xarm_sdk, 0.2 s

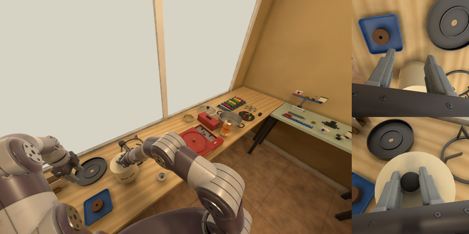R 474 219 170, 42 65 -64, 84 -54 0, 31. L 402 404 221, -1 0 -100, 100 7 -1, 50. Base. Camera 26 -17 812, 75 -17 -63, -22 -98 0
right.set_servo_cartesian([473.6, 218.5, 170.1, -179.6, -50.1, 56.7])
right.set_gripper_position(279)
left.set_servo_cartesian([402.1, 404.2, 220.7, -179.6, 0.1, 93.9])
left.set_gripper_position(454)
base.move(0.0, 0.0, 0.0)

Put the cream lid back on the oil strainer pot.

right.set_servo_cartesian([472.5, 217.7, 167.4, -179.5, -49.9, 56.6])
right.set_gripper_position(0)
left.set_servo_cartesian([401.5, 404.2, 220.9, -179.7, 0.1, 93.9])
base.move(-0.1, -0.1, 0.0)
